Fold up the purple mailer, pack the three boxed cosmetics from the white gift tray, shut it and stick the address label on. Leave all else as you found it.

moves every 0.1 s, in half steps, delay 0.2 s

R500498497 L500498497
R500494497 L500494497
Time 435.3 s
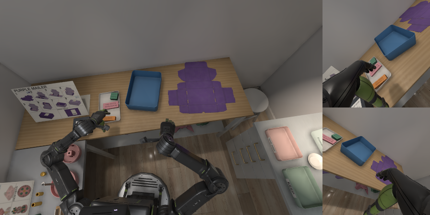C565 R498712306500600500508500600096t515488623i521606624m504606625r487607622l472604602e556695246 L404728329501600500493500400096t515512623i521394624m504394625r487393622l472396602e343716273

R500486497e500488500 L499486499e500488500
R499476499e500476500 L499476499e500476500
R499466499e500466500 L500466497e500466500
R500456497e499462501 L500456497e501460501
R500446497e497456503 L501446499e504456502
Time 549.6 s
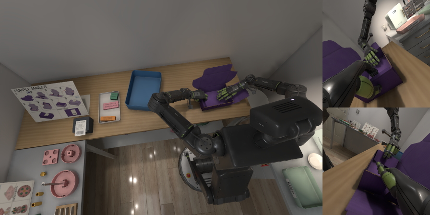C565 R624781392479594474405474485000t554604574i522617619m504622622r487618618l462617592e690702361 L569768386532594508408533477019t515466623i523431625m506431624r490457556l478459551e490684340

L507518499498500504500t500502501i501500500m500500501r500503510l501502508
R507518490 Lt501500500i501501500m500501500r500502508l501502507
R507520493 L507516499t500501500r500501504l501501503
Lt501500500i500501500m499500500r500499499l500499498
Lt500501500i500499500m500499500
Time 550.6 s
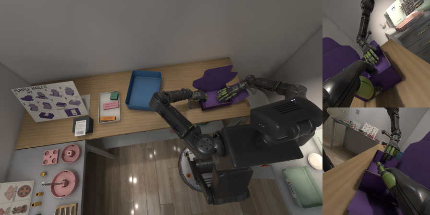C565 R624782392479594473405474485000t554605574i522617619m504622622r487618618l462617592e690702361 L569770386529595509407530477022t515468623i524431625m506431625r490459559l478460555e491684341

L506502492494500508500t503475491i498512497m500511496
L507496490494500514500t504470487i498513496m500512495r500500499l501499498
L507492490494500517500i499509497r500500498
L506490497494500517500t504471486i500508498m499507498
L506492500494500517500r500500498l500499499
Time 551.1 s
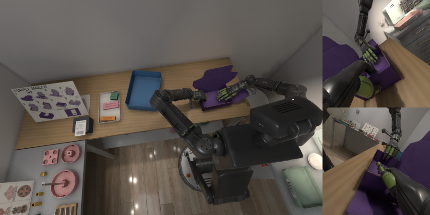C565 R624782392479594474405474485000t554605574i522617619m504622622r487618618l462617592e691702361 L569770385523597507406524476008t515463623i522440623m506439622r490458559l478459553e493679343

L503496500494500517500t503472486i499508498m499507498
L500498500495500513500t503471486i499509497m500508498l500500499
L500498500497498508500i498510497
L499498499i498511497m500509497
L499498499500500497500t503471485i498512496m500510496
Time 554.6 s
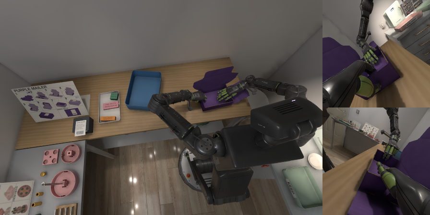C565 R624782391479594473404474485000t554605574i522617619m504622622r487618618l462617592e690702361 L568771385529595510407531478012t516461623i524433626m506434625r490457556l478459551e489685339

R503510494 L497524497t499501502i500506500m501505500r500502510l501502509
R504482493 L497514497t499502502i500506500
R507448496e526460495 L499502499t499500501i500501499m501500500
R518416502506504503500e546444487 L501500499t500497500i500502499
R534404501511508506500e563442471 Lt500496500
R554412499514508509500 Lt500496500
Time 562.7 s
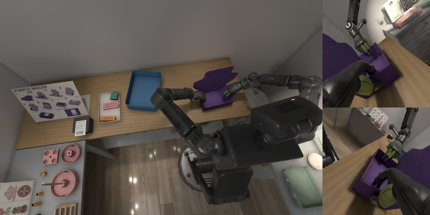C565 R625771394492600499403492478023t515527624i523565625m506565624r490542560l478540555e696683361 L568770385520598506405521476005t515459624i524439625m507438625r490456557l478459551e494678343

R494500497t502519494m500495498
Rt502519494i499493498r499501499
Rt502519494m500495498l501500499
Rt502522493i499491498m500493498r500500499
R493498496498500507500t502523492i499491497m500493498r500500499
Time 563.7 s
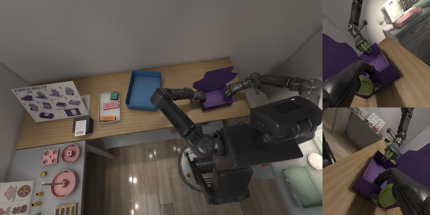C565 R626771395483598496404483478014t515532623i522561624m506561624r490542558l478541552e698686360 L568770385520598506405521476005t514459624i524439625m507439625r490456557l478459551e493678343

R501492499497500517500t503526489i499488495m499490495r500500499
R500492500497500517500r500500499
R499494499498500513500m500489494
hold
hold
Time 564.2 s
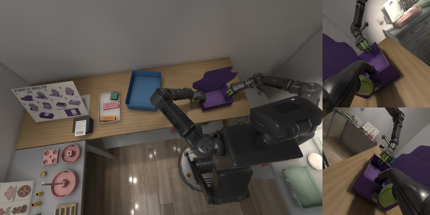C565 R626770395470595494407469479012t515535622i523562624m506562624r490543557l478542551e701691357 L568770385520598506405521476005t514459624i524439625m507439625r490457556l478459551e493678343

R489500497502498487500t502517494i499491497m499492496
R483506494505500473500t500505499i500497499m500497499
R482510495508500468500t500499500i500502500m500502500
R485512495507500469500t500500499i500503500
R490512495502500482500m500503501
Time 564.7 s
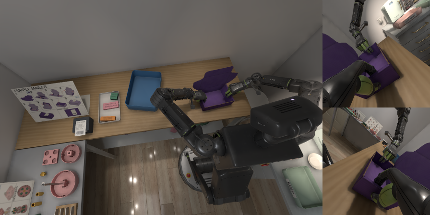C565 R626771395482598496404481479014t515532623i523561624m506561624r490543556l478542551e699689358 L568770385520598506405521476005t514459624i524439625m507439625r490456557l478459551e493678343

hold
Lt501484493
Rt501501501i500502501r500497509l501497508
Rt501506500i500499500m500497499r500498508l501498507
R497500497501500499500t502517496i499493498m500492497r500499504l501499503
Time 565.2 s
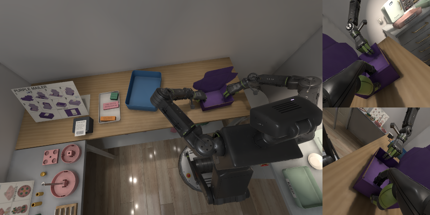C565 R625773394493600498403493479022t514528623i523565624m506565624r490543557l478542552e695684362 L568770385520598506405521476005t514459624i524439625m507439625r490456557l478459551e493678343

R494498497502500496500t503529490i499487496m499488495r500501498l500501498
R494496497t504531488i499488496m499488495
R496494498t504531487i499489496m499488495r500500497l500501498
R497492497500498503500t504532487i498490497r500500497l501501498
R499490499500500506500t504531487l501501498
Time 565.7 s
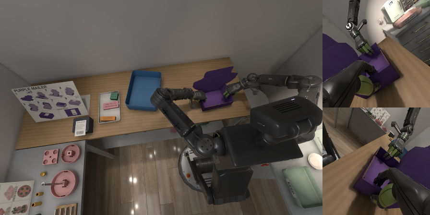C565 R625773394495600499402495478016t515530623i523561624m506561623r490541561l478540555e695683362 L568770385520598506405521476005t514459624i524439625m507439625r490456557l478459551e493678343

R500490497497500511500r500501497l500501498
R501492499495500515500i499489496l500500498
R501492499495500518500
R503492500495500521500m500487494r499501499l500500498
R503492500495500521500
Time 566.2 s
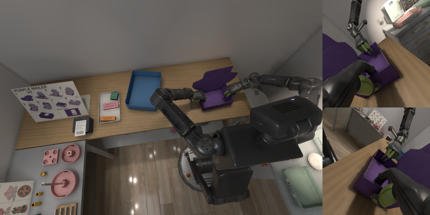C565 R625772394487599497403487478015t515532623i523561624m506562624r490542557l478541552e697685360 L568770385520598506405521476005t514459624i524439625m507439625r490457556l478459551e493678343

R503490500496500520500t503527489i498488496
R503490500496500520500
R504490499496500520500
R501492499497500514500
Ri498486495m498485492
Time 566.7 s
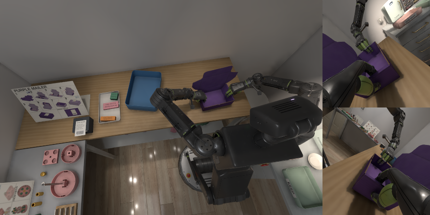C565 R626770395471595494407470479014t515534622i523563625m507563625r489543556l478541551e700691357 L568770385521598506405522476005t514459624i524439625m507439625r490457556l478459551e493678343

hold
hold
R499502499t503521492i499489496m500486493 L503502497t500491497i499503499m500501500
R500508500t502518494i500490497m500488494 L503500497t500501500i500501500m500501500
R501512499t502516495i500491497m500489494 Lt500502500i500498500m500498500
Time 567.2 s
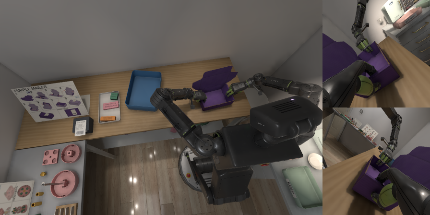C565 R626770395467594493408467479014t514534622i522563625m505563625r489543556l478541551e701693356 L568770385521598506405522476005t514459624i524439625m507439625r490457556l478459551e493678343

R501510499t501514496i499492497m499490495 L502492496t500504500i500496500m500496500
R500504497t501513496i499493497 L499456496t500509500i500493500m500493500r500501502l500501501
R500500497t501512496m499491495 L504422499t500510500i500495500m500496500r500502506l500502505
Ri499494498 L537428504500500503500i500499500m500501500r500501504
Rt501511497m500491496 L573456508498500507500i500502500m500502500r501503504
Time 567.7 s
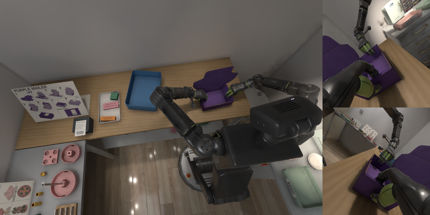C565 R627773395467594493408466479015t515533623i523563625m506563625r489543556l478541550e700695356 L568767385521598506405521476015t514464624i524435625m507434625r490457557l478459551e493675343

L596480515497500508500t501501500r500502504l501500502
L600498519497500508500
Rt501510497 L590522517498500507500r500500502l501500502
L570546514500500508500r500500502l500500502
L539572507500500508500
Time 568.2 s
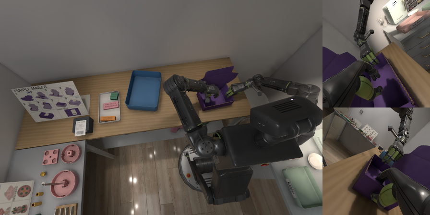C565 R627773395466594493408466479015t515533623i523563625m506563625r489543556l478541550e700695356 L590757389514599503404515476022t515472624i524435625m507434625r490460564l479461557e511662352

L514586500498498507500l500500502
L500574497
R499500499500500497500 L497550497
R497498497503500486500 L497534497
R497496497505500473500 L499528499
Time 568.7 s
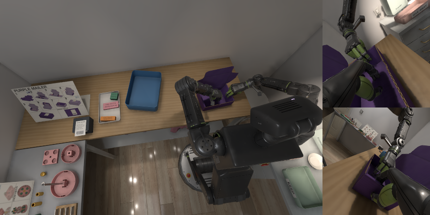C565 R627773395467594493408466479015t515533623i523563625m506563625r489543556l478541550e700695356 L597776390508600502404508475022t515472624i524435625m507434625r490460566l478461559e526675358

R496494498507500466500 L499528496t499500501
R496494498507500463500t501512497m499490496e475442526
R496494498507500463500 L500526494
R499494499507500466500 L500526494501502499500
R501494499505500479500 Lt497502502
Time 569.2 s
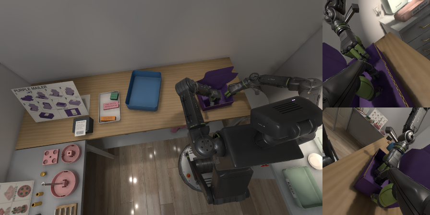C565 R626772394489599498403489478015t514532623i523562624m506562624r489543556l478541550e697685360 L597778391508600502404508474020t516470623i524435625m507434625r490460566l478461560e527677359

R504496502 Lt496503502
hold
Lt495504502
R504498502t501517494i500493498m500489495l500500501 Lt495505501
R500498500500500506500t503527489i499487496m500484492 Lt495505501
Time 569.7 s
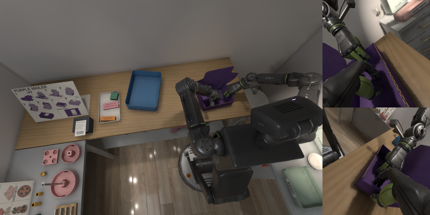C565 R626772394505600501403505478015t514532624i523562625m506563625r489543556l478541550e692678364 L597777391507600502404507475020t517470624i524435625m507434625r490460566l478461560e527677359

R494498500497500511500t503528487m500483491
R496496498495500518500t503530487i498486496m499482492
R497496497493500525500t503531486 Lt495504501
R499496499493500528500i498489496m498485493l501500500
R499496499493500528500 Lt495503501
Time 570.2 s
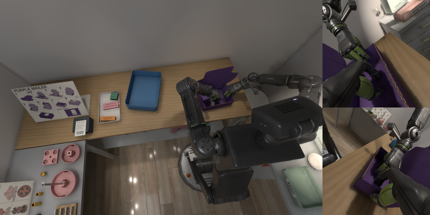C565 R626772394494600499403494478011t514533624i523559624m507559624r489543556l478541551e695682362 L598777391507600502404507475023t516472624i524435625m507434625r490460566l478461560e528677359

R497494500493498528500 Lt495502501
R494494500495498530500
R496494501496500528500
R496494501495500527500 Lt495502501
R494494500495500524500
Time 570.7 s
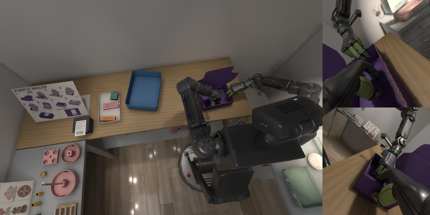C565 R627772395473596494406472479004t514536622i523556623m505556623r489543556l478542551e699692357 L598777391507600502404507475023t515473625i524435625m507434625r490460566l478461560e528676359

R494494500495498521500
R494492500t504525489 Lt494502500
R492492500498500507500
hold
hold
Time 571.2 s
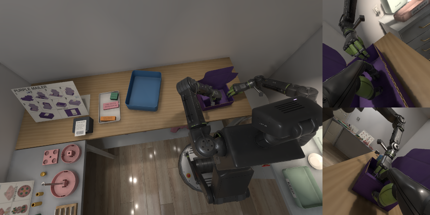C565 R628772395457590490413456480004t514538622i523557624m505557624r489543556l478542551e699699355 L597777391507600502404507474022t515472625i524435625m507434625r490460566l478461560e528676359

R490498498502498496500m500487491
R489502500502498490500
R489508500502500487500
R490514498503500486500
R490520498503500486500 L496528498
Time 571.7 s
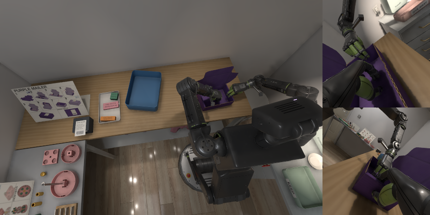C565 R628772395461592491410460480004t514538622i523558624m506558624r489543556l478542551e699698356 L597777390507600502404507475022t515472624i524435625m507434625r490460566l478461560e528677359

R490524498502500485500t503522491i498490496m499485492 Lt496502501
Rt504523489i498489495m499488494r500501500
R492526497497498494500 Lt497502501
hold
Lt498502501
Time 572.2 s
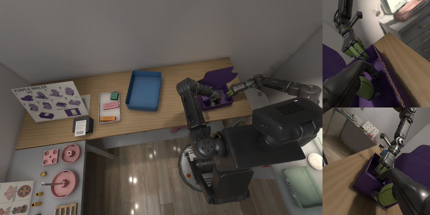C565 R628773395470595496407469480004t515540621i523558624m507558624r490543555l478541551e700694356 L598777390507600502404507475022t513472624i524435625m507434625r490460566l478461560e528677359

Rt503517493i499491497m499491496
Rt501506498i500497499m500497499 Lt498502501
R492528497t500499500i500501500m500501500 Lt498502501
Rt500497500i500503500m500502500
Rt500498500 Lt499502501
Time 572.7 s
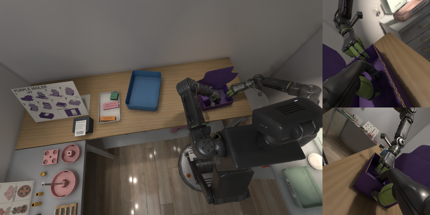C565 R628773395470595496407469479005t515539621i523559624m507559624r490543555l478541551e700694356 L597777390507600503404507474022t514472624i524435625m507434625r490460566l478461560e528677359

Rm500501500
Ri500499500r500500501
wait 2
R494514497t500492501i500506500m500507500r500498503l500499503 L496510498t499516500i500488500m500488500
R494502497t500488503i500508501r500498507 L496486498t500531499i500477500m500479500
R494500497t500488503m500506501r500499513l501498506 L496448498500496497500t501535498i500480500m500480500
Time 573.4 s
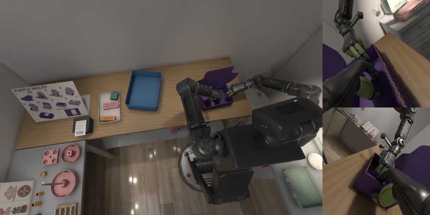C565 R627773395469595497407469479010t515536621i523560624m507561624r490543554l478541551e700694356 L597777390507600503404507475022t514471624i524434625m507434625r490460566l478461560e528677359

R496496496t500495502i500504501r500500512 L496410493500492497500t501518499
R497476491r500500510l500500503 L495396488501490499500t500499500
R497456491m499501500r500501507l500500502 L489402485500486500500t500492501
R499442496r500500501 L453436467500468503500
R503440494499502499500 L410474447500450506500
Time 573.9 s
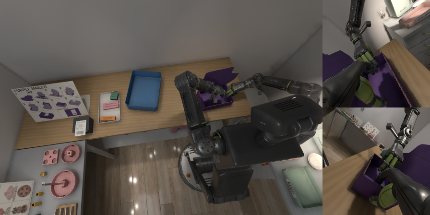C565 R627769395471595494407470479029t515524625i523569625m507569625r490540569l478540558e701692356 L597759389508600503405508469072t515499624i524412625m507412625r490460566l478461560e525662357

R528432480499514499500r500499496l501500501 L388488438501440507500
R555428462499526499500r500500498 L386490437501438507500t500499500
R581442452500532500500r500500498 L390490435501438507500e393522444
R595458450500534500500r500500498 L392490437500438508500e381552431
R599468451499534499500 L387492441498442510500e378568414
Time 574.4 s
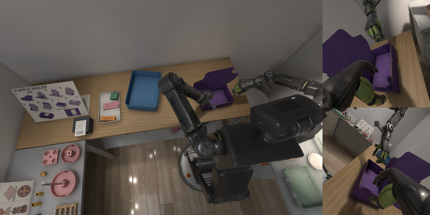C565 R635752390471596498405471492029t515525625i523569625m506569625r490540568l479539559e712682347 L572752375501600506431505427068t515495624i524412625m507412625r490460566l479461560e505650346

R596472454499532499500 L383494448500446508500e390574397
R598472455499532499500 L378494455498450507500e401574376
R599472454499532499500 L377496462498454507500e416568363
R598470452499532499500 L375494469500460506500e435560348
R596472454499532499500 L373494476500466506500e454546348
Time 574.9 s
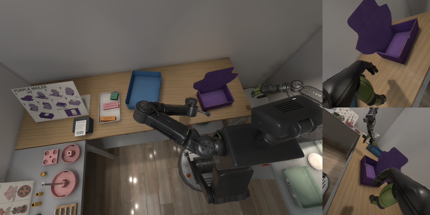C565 R660744379473596506406472520029t515525625i523569625m506569625r490540566l479539559e729679313 L544750362493600503472501404067t515495624i524412625m507412625r490460566l479461560e474668319

R598472455499532499500 L370496484500472506500e477530358
R592474458499530499500 L371494494498478504500
R556484472499520499500 L370494501498484504500
R517494492 L372494507500490503500
L371494514500492503500
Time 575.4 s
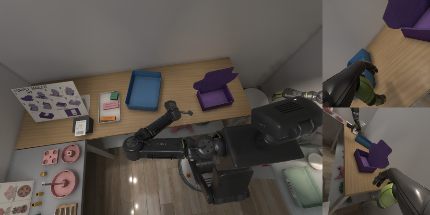C565 R687737367477596514416473548029t515525625i523569625m506569625r490540566l479539559e729681280 L509748356488599500502500400067t515495624i524412625m507412625r490460566l479461560e463678280

L372494518
L372496515499496501500
L374494514500494500500
L375494513
L375494513500496503500
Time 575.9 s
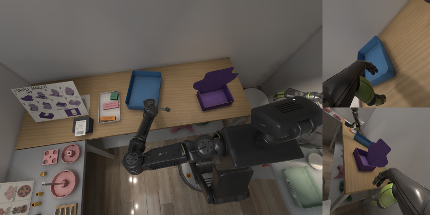C565 R689736366478596514418474550029t515524625i523569625m506569625r490540566l479539559e728681278 L470747359487599498510500400067t515495624i524412625m507412625r490460566l479461560e465680264

L372494515500496503500
L375494515500496503500
L374494514500494503500
L384492513
L428494507
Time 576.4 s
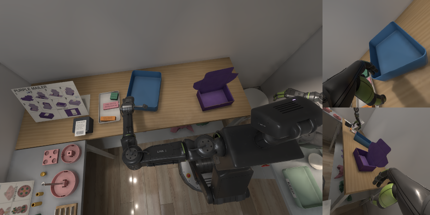C565 R689736366478596514417474550029t515525625i523569625m506569625r490540566l479539559e728680278 L439745362487599498514500401067t515495624i524412625m507412625r490460566l479461560e464679269

L477498502
L500498500
hold
hold
L500498500500498500500
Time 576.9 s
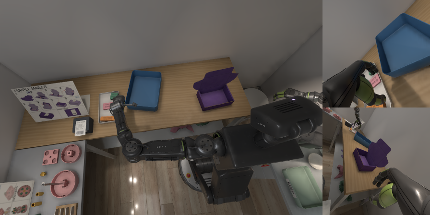C565 R689736366478597514417474550029t515524625i523569625m506569625r490540566l479539559e728680278 L423744364486599498515500401067t515495624i524412625m507412625r490460566l479461560e463678276

R501500501
R503500503
hold
hold
hold
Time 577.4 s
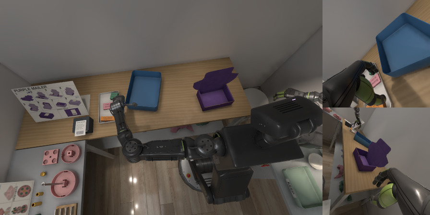C565 R689736366478597514417474550029t515524625i523569625m506569625r490540566l479539559e728680278 L423744364486599498516500401067t515495624i524412625m507412625r490460566l479461560e463678276

B502503500
B509512501
B518523502
L491508505 B526534503
B532542503
B534545503
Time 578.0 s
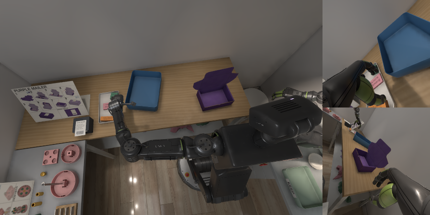C565 R685736368477596514418473550029t515524625i523569625m506569625r490540566l479539559e723681282 L419743366485599498517501401067t515495624i524412625m507412625r490460566l479461560e458678279

B533543503
B529538503
B523530502
B514518502
hold
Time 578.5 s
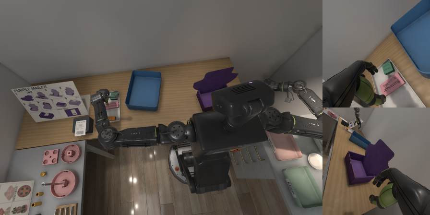C565 R656736385478597513417474549029t515525625i523569625m506569625r490540566l479539559e698680297 L390746379486599497518500402067t515495624i524412625m507412625r490460566l479461560e433678291

hold
hold
hold
hold
hold
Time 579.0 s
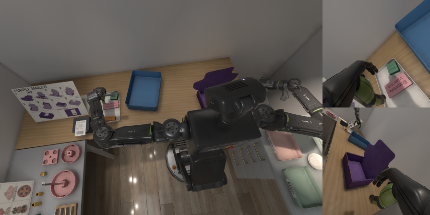C565 R653736387477596514417473549029t515525625i523569625m506569625r490540566l479539559e693681300 L387743380486599498518501402067t515495624i524412625m507412625r490460566l479461560e428678293

hold
hold
hold
hold
L503534500
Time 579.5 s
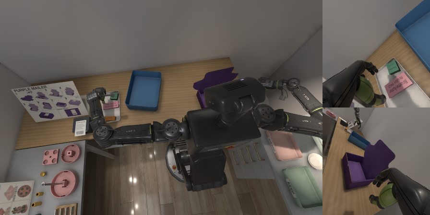C565 R652736387478597513417474549029t515525625i523569625m506569625r490540566l479539559e693680300 L386745381486599498518500402067t515495624i524412625m507412625r490460566l479461560e428678294

L504572502
L506586503
L506584503
L507582502500498500500
L507578499
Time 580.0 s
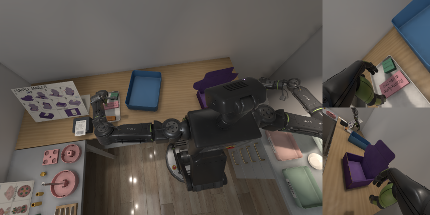C565 R652736387478597513417474549029t515525625i523569625m506569625r490540566l479539559e693681300 L387757381486599497518500402067t515495624i524412625m507412625r490460566l479461560e428680298

L506556500
L503532500
L500518500
L501516499
L503516497
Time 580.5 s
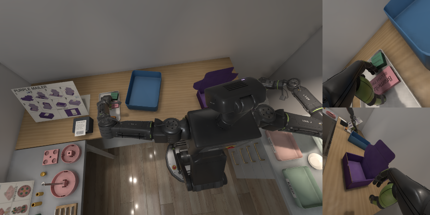C565 R652736387478597513417474549029t515525625i523569625m506569625r490540566l479539559e693681300 L387774382486599497519500402067t515495624i524412625m507412625r490460566l479461560e428685306

Lm500500501
Lm500501501
L500514497494502497500
hold
hold
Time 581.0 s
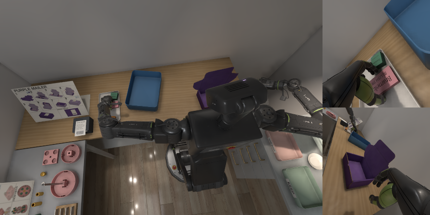C565 R653736387477596514417474549029t515525625i523569625m506569625r490540566l479539559e693680300 L387775382485599500520503402067t515494624i524412625m506412625r490460566l479461560e428685306

L497504497
L492496494m501502501
L485496492
L482498492m500501500
L489508494m500499500
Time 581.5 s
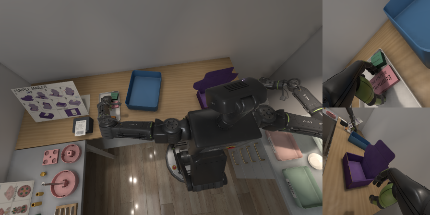C565 R652736387477596513417474549029t515525625i523569625m506569625r490540566l479539559e693681300 L387775381485599499519501402067t515494624i524412625m506412626r490460566l479461560e428686305

L496512496
L500508497
hold
Lm500500499
hold
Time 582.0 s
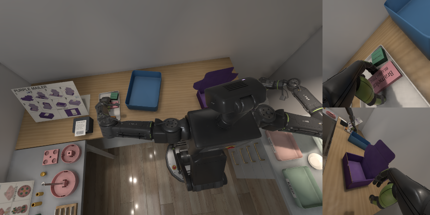C565 R652736387477597513417474549029t515525625i523569625m506569625r490540566l479539559e693681300 L384777380486599498519500402067t515494624i524412625m506412626r490460566l479461560e429687307

Lt500494500i500506500m500506500
Lt500488500i500512500m500512500
Li500512500
Lt500496500i500502500m500502500
Lt501490499i500503500m500503499r500499498l500500498
Lt501483497i499506499m500506498r500500497l501500497
